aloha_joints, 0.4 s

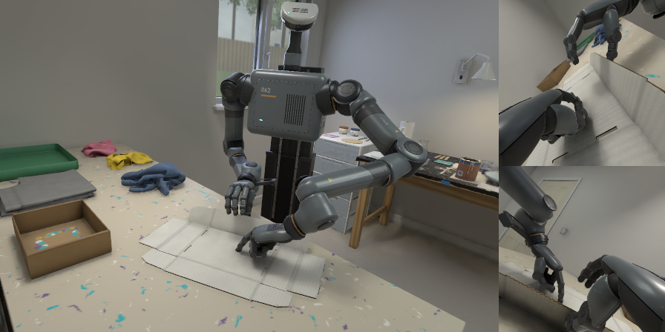R joints -25 13 -42 109 -92 -26 101, 437 0 72, 67 23 -70, 73 -2 69, 60, tips 19 4 123, 27 81 124, 6 81 125, -16 81 121. L joints 35 51 -53 98 94 -45 -51, 524 92 0, 3 -17 -98, -15 97 -17, 0, tips 35 -77 94, 29 -109 121, 6 -40 65, -13 -38 60. Torso joints 693. Base. Camera 1173 294 482, -89 -34 -31, -38 92 7
[0.610, 0.897, -0.928, 1.708, 1.644, -0.792, -0.896, 0.00, 0.035, -0.077, 0.094, 0.029, -0.109, 0.121, 0.006, -0.040, 0.065, -0.013, -0.038, 0.060, -0.433, 0.226, -0.730, 1.905, -1.603, -0.456, 1.760, 0.63, 0.019, 0.004, 0.123, 0.027, 0.081, 0.124, 0.006, 0.081, 0.125, -0.016, 0.081, 0.121, 0.693, 0.000, 0.000, 0.000]

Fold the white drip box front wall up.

[0.636, 0.875, -0.988, 1.677, 1.564, -0.804, -0.840, 0.00, 0.035, -0.077, 0.094, 0.027, -0.084, 0.126, 0.006, -0.040, 0.065, -0.013, -0.038, 0.059, -0.355, 0.210, -0.626, 1.880, -1.424, -0.382, 1.635, 0.47, 0.016, 0.020, 0.122, 0.027, 0.081, 0.124, 0.006, 0.080, 0.125, -0.015, 0.080, 0.121, 0.692, 0.000, 0.000, 0.000]
